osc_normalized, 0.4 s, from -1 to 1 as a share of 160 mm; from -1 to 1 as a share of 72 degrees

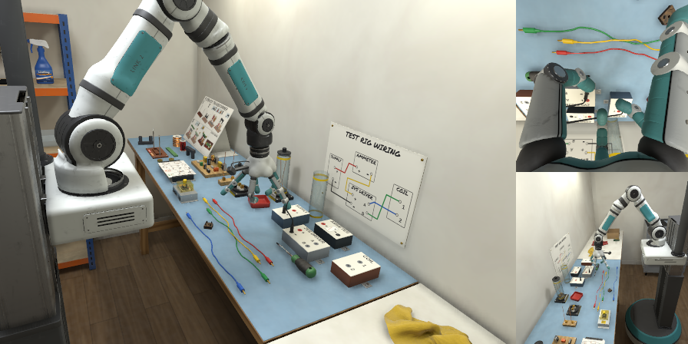R 546 85 169, 9 2 -100, 78 61 8, 44, tips 0 -30 133, 111 -36 131, 18 24 133, -17 24 132, -106 -29 136. Base. Camera 1 -814 665, 47 80 -36, 87 -49 7

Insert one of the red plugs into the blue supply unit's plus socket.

[-0.058, -0.168, -0.090, 0.047, 0.036, -0.421, 0.44, 0.000, 0.000, 0.000, 0.000, 0.000, 0.000, 0.000, 0.000, 0.000, 0.000, 0.000, 0.000, -0.037, -0.016, -0.033, 0.003, 0.002, 0.001]
